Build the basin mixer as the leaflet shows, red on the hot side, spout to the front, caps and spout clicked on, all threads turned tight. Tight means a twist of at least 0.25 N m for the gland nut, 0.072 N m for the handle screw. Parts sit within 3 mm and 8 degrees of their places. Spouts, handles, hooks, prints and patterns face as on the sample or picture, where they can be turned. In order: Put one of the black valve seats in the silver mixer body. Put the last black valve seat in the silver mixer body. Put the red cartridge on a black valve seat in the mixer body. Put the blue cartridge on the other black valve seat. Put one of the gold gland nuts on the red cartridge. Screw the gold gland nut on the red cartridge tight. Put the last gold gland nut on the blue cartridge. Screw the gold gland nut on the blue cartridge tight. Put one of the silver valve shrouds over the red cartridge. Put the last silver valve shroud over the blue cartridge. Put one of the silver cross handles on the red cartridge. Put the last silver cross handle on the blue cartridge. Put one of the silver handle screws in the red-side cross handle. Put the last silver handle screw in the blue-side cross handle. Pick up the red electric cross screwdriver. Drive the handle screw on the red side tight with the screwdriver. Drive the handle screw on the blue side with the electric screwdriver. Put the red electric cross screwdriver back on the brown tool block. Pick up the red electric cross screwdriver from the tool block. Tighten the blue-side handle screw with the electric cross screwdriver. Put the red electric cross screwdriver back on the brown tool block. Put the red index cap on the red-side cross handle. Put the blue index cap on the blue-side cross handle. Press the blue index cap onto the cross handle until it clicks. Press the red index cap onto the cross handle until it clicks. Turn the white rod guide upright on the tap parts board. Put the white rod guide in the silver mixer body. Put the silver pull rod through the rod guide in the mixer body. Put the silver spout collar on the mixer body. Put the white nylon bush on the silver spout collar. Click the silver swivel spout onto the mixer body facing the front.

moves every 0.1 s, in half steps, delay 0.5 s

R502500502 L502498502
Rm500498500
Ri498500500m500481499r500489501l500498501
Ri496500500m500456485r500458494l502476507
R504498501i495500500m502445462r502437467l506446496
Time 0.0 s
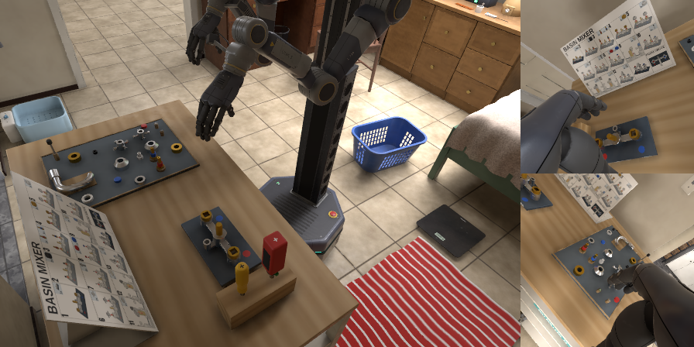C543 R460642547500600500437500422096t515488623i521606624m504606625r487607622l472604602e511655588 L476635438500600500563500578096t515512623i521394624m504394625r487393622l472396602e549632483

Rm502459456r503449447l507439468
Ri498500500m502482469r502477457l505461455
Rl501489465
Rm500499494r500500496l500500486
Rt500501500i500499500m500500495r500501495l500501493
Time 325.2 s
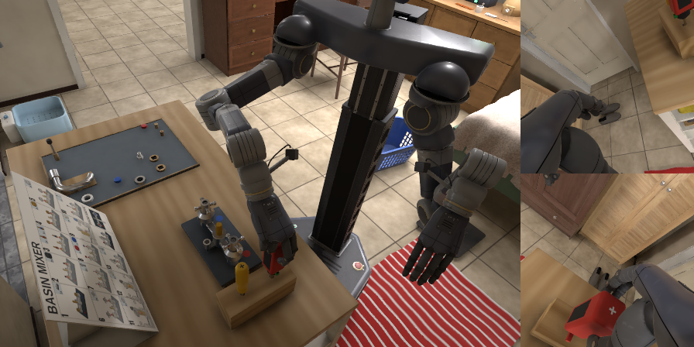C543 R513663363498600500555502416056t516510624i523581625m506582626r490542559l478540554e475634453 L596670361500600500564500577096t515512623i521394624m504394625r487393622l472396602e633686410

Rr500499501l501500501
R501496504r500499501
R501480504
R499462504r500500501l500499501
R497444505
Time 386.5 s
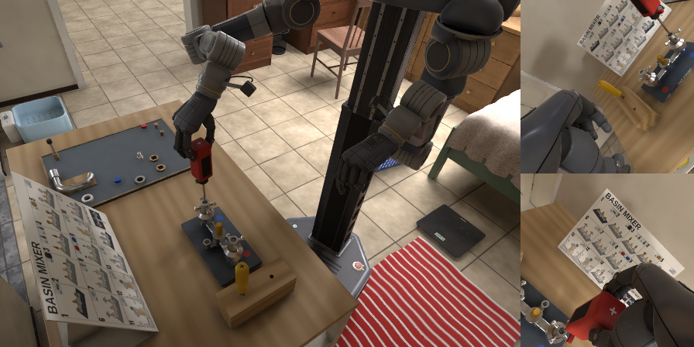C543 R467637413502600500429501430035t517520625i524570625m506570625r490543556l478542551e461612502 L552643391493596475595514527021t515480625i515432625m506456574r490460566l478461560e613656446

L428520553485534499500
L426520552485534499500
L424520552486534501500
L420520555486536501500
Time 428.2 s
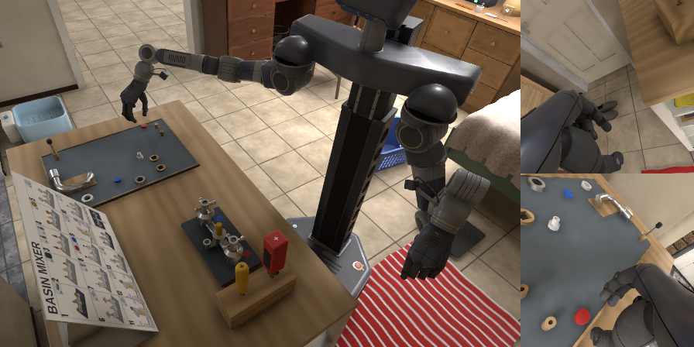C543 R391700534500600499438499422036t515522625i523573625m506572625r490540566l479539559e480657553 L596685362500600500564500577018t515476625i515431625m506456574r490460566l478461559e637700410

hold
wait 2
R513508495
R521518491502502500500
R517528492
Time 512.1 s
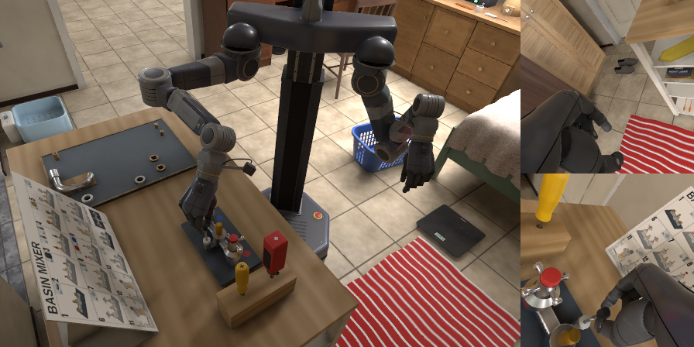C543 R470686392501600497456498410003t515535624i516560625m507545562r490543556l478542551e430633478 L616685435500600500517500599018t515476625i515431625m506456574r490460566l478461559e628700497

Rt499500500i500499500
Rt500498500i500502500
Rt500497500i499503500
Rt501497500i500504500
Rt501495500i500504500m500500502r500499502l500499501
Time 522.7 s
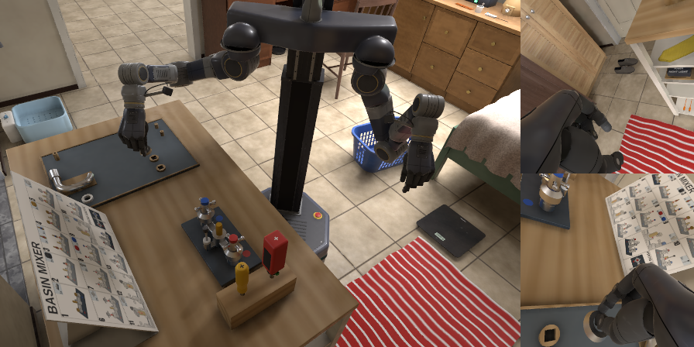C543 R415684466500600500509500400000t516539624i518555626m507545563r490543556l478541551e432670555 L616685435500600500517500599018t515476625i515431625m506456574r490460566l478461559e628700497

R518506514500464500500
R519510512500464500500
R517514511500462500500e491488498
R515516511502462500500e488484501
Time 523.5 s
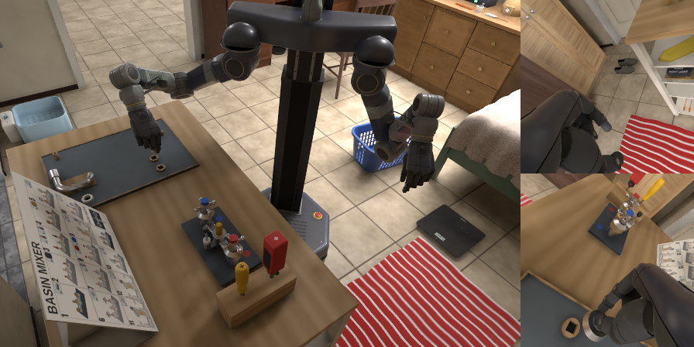C543 R422686471500600500558500418000t517539624i518555626m507545563r490543556l478541551e432674549 L616685435500600500517500599018t515476625i515431625m506456574r490460566l478461559e628700497

R502524502500464500500
R502526502500464500500e486484485
R502528502500462500500e480466492
R500528502500464500500e476458495
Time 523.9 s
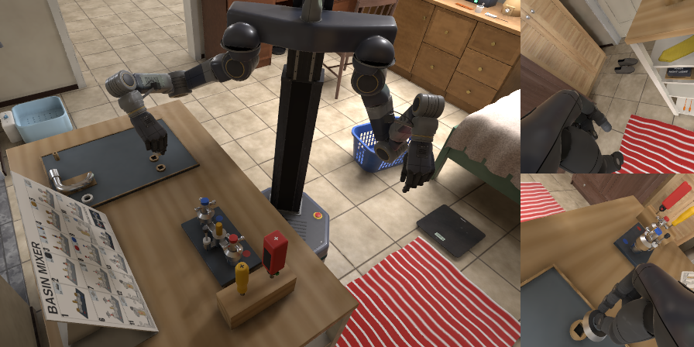C543 R425691473500600500580500441000t517539624i518555626m507545563r490543556l478541551e429672547 L616685435500600500517500599018t515476625i515431625m506456574r490460566l478461559e628700497

R500528502500472500500e481466496
R500526502500482500500e491484496
R501516504
hold
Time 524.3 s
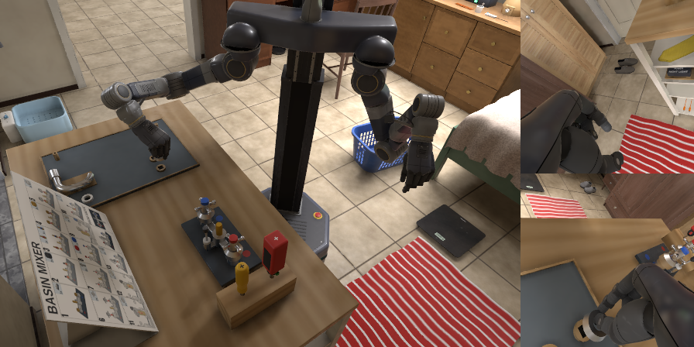C543 R425696473500600500593500462000t517539624i518555626m507545563r490543556l478541551e427670545 L616685435500600500517500599018t515476625i515431625m506456574r490460566l478461559e628700497

Rt504512496i501485494
hold
R502498500
R502504500
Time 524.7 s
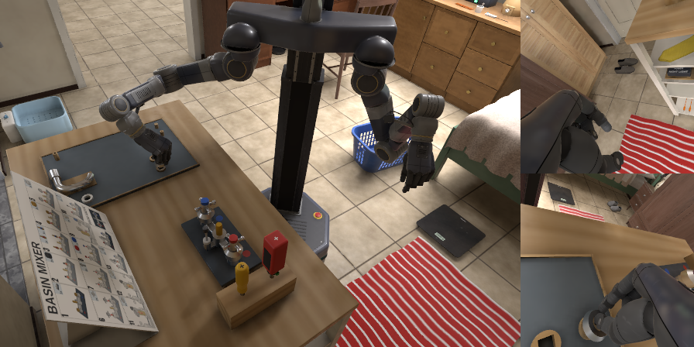C543 R425703473500600501599500483000t517539624i518555626m507545563r490543556l478541551e423663543 L616685435500600500517500599018t515476625i515431625m506456574r490460566l478461559e628700497

R502510500498500500500
R500512502
R500510502t501510497i500489496
Rt500503499i500496499
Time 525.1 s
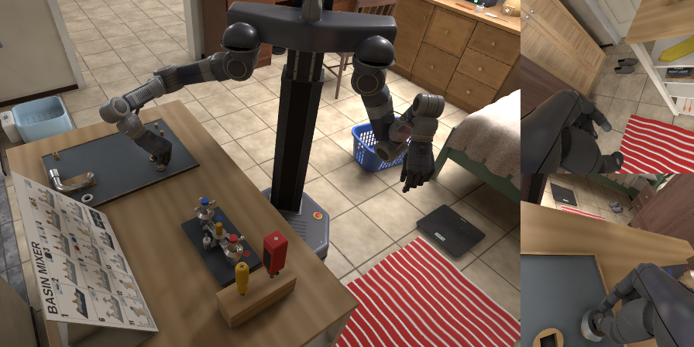C543 R425704473500600501599500483000t518539624i518554626m507545563r490543556l478541551e423664543 L616685435500600500517500599018t515476625i515431625m506456574r490460566l478461559e628700497

Rt500499500i501501500
Rt501498500i501502500
Rt500498500i500504500
Rt500497500i500504500
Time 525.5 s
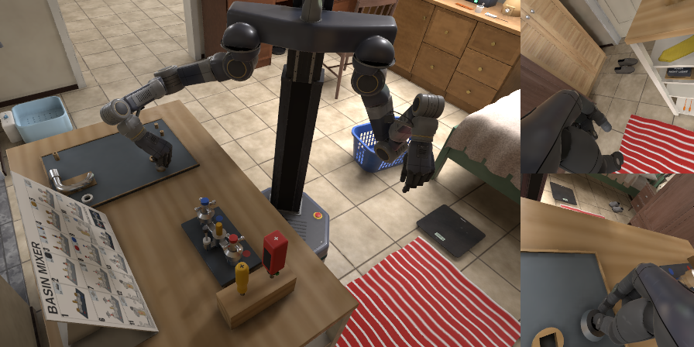C543 R425706473500600500599500483000t519538624i518554626m507545563r490543556l478541551e424665543 L616685435500600500517500599018t515476625i515431625m506456574r490460566l478461559e628700497

Rt498495499i499507499m500499505r500498504l500500503
Rt497497500i498504500m500499506l500499503
Ri498502500m500500506r500498507l501498506
Ri499500500m500500502r500500504l500499504
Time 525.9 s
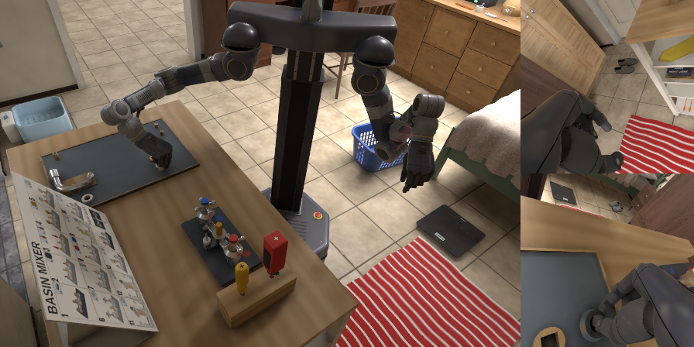C543 R425706473500600500599500483000t519535625i518556626m507545563r490543556l478541551e424665543 L616685435500600500517500599018t515476625i515431625m506456574r490460566l478461559e628700497

Rm500500502r500500504l500500503
Rm500500502l500500502
Rt499500500m500501503r500500502
Rm500500502
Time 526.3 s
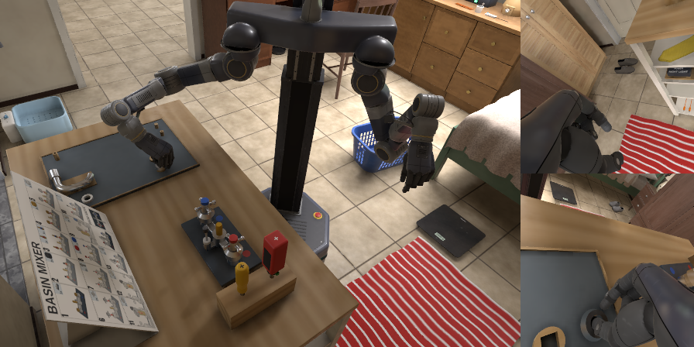C543 R425706473500600500599500483006t517532624i517562626m507544567r490542559l478541553e424665543 L616685435500600500517500599018t515476625i515431625m506456574r490460566l478461559e628700497

Rm500500502r500499501l501500501
Rr500499501
R502494502m500500502
R502486502
R500482502
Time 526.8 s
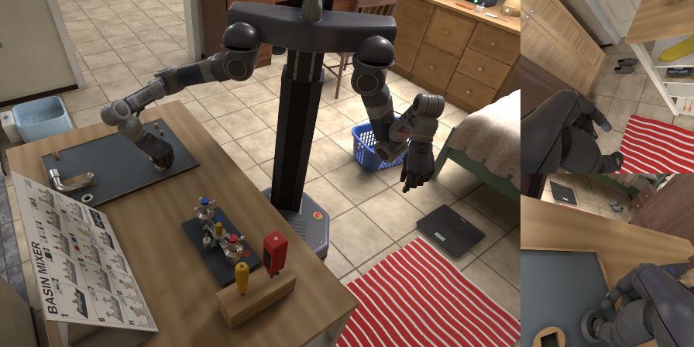C543 R425706473500600500599500483007t515531625i516562626m507544571r490541565l478540558e424665543 L616685435500600500517500599018t515476625i515431625m506456574r490460566l478461559e628700497

R500480502
hold
hold
hold
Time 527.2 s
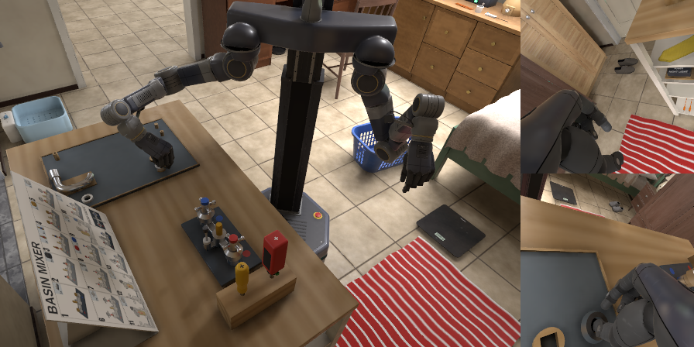C543 R425706473500600500599500483006t515531625i516562626m507544573r490540566l479540559e424665543 L616685435500600500517500599018t515476625i515431625m506456574r490460566l478461559e628700497

Rt500499500i499502500
Rt500490502i499513502
Rt500475502i499528502
Rt500463499i500537498
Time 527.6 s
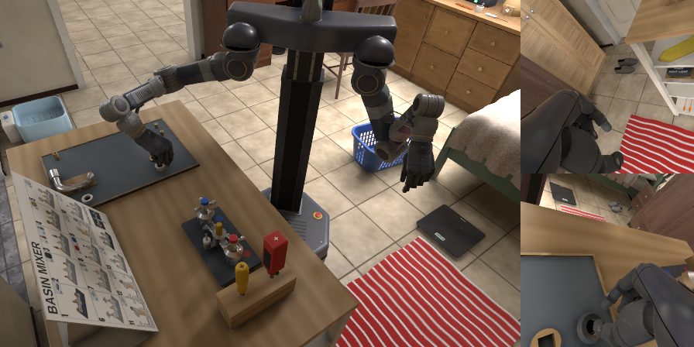C543 R425703473500600500599500483006t515531625i516562626m507544574r490540566l479540559e424664543 L616685435500600500517500599018t515476625i515431625m506456574r490460566l478461559e628700497

Rt500467497i500530496
Rt500479496i501517496
hold
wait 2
R495494497t500509502i499491502
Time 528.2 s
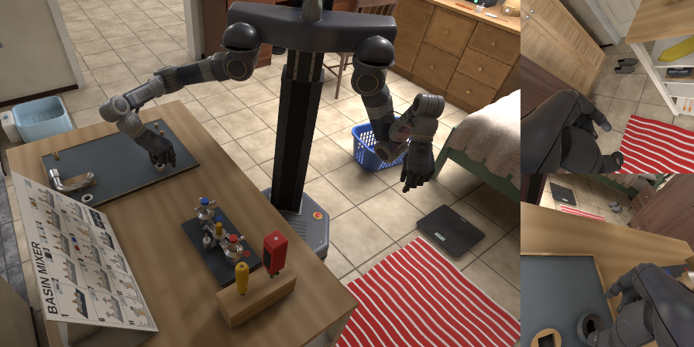C543 R425703473500600500599500483043t515509627i515589628m507544574r490540566l479540559e424664543 L616685435500600500517500599018t515476625i515431625m506456574r490460566l478461559e628700497

R490492492t500516501i499483500
R490498490t500516498i500484498
R490506492t500511494i500488491
R490514492t500510487i501489483
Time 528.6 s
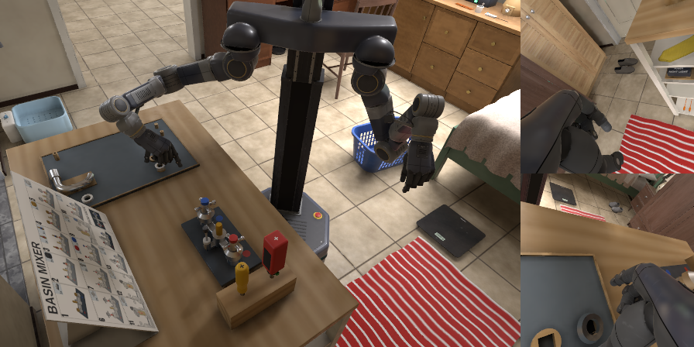C543 R425703473500600500599500483072t515488623i515606624m507544574r490540566l479540559e424664543 L616685435500600500517500599018t515476625i515431625m506456574r490460566l478461559e628700497

R492520494t501510485i501493488
R497514497t501509497i501495498m500499499
Rt500502497i500499498m499500500
R500498502t499504498i500496498
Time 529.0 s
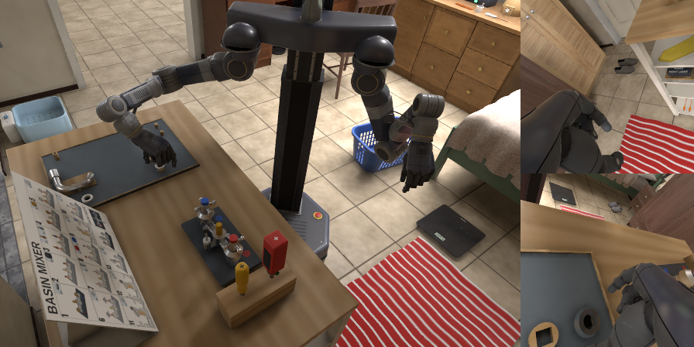C543 R423702471500600500599500483046t515504623i515588623m507544574r490540566l479540559e422663541 L616685435500600500517500599018t515476625i515431625m506456574r490460566l478461559e628700497

Rt500511495i501489495m500500498r500500498l500500498
R501498504t501517495i502484495m500500497r500500497
R503502512t501496498i500504499m500500501r500500501l500499501e500496510
R503508522l500500502
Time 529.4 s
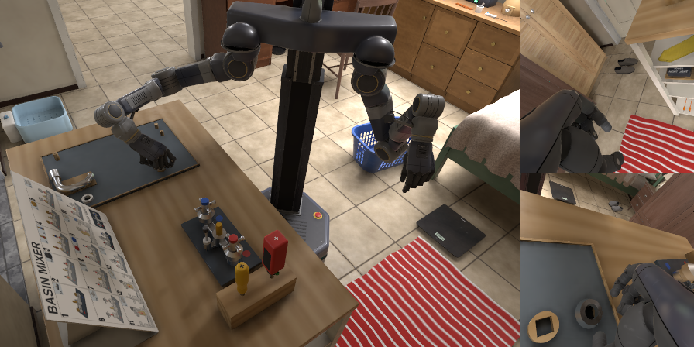C543 R422706470500600500599500483031t516515610i516579611m507544574r490540566l479540559e423664539 L616685435500600500517500599018t515476625i515431625m506456574r490460566l478461559e628700497

R502516520m500500502l500500502
R503524512500498500500m500500501
R503522503
R502516502
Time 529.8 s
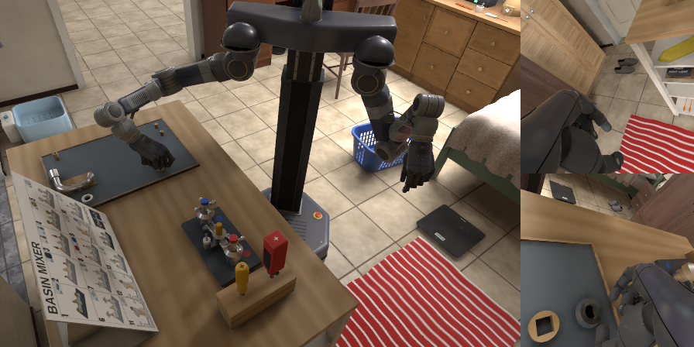C543 R421706470500600500599500483011t516528607i518565606m506544571r490540564l479540557e423664540 L616685435500600500517500599018t515476625i515431625m506456574r490460566l478461559e628700497

R500508502
R500502502
hold
Rt500503499i500496500
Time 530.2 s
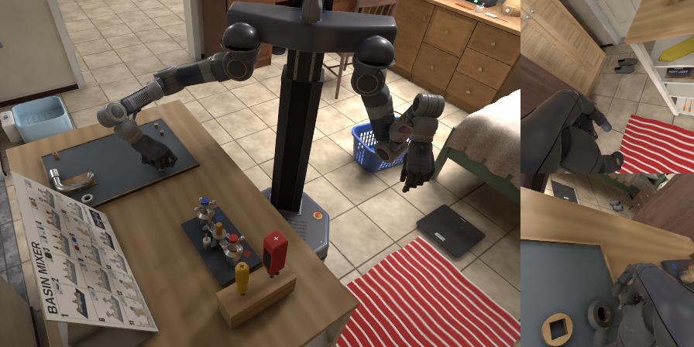C543 R422709473500600500599500484029t516516607i516577607m506544574r490540566l479539560e424665543 L616685435500600500517500599018t515476625i515431625m506456574r490460566l478461559e629700497

Rt500505499i500495500
hold
Rt501504500i501495500
Ri501495500
Rt500502500
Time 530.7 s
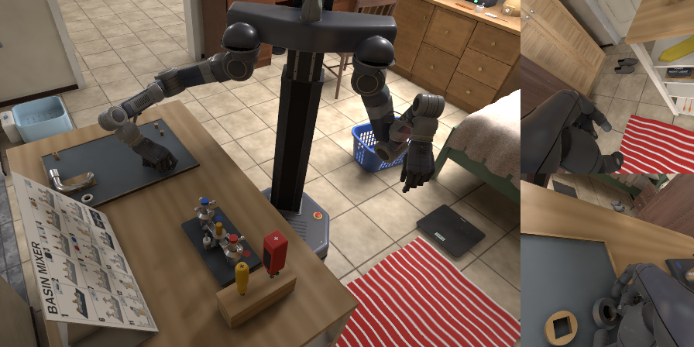C543 R422711473500600500599500484030t516516607i516577607m506544574r490540566l479539560e424666542 L616685435500600500517500599018t515476625i515431625m506456574r490460566l478461559e629700497

Rt500498500i500499500
Rt500501499i500498499m500500498r500500499l500500499
Rt500504499i500496498m500500497r500500497l501500497
Rt500506499i501495498m500500497
